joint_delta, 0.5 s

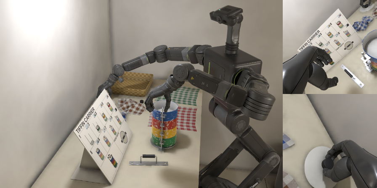R joints 69 62 -83 61 95 -36 -12, 569 -509 29, 0 0 -100, 100 9 0, 26, tips 15 25 124, 24 65 125, 6 66 125, -10 40 59, -21 40 53. L joints 111 56 -92 112 93 -64 21, 458 164 304, 0 0 -100, -78 62 0, 45, tips 15 -17 124, 21 -77 125, 4 -77 125, -13 -77 121, -28 -79 109. Torso joints 300. Base. Camera 901 1257 954, -28 -85 -44, -95 31 0

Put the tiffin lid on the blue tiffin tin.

R547543509571458443554485t503528491i498485495m499488495r500502497l500501498 L500500500501500500500501t500501500i500500500m500500500r500500500l499500500 B500500500
